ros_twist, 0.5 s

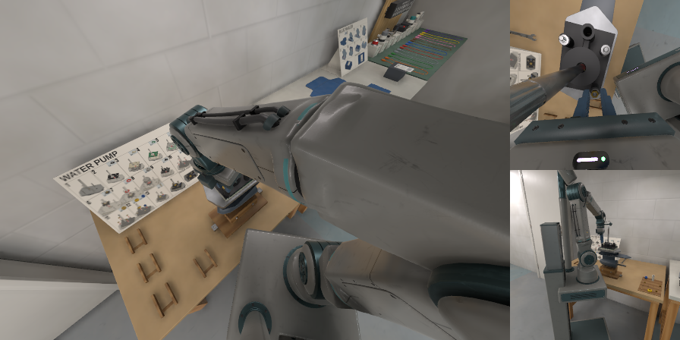R 222 285 315, 10 -4 -99, -35 -94 0, 19. Base. Head 9 55. Camera -5 161 739, 57 9 -82, 15 -99 0

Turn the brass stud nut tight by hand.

twist: {linear: {x: 0.000, y: -0.004, z: 0.000}, angular: {x: 0.01, y: 0.00, z: 2.09}}
gripper: {position: 0.019}
cmd_vel: {linear: {x: 0.000, y: 0.000}, angular: {z: 0.000}}
head: {pan: 0.00, tilt: 0.00}
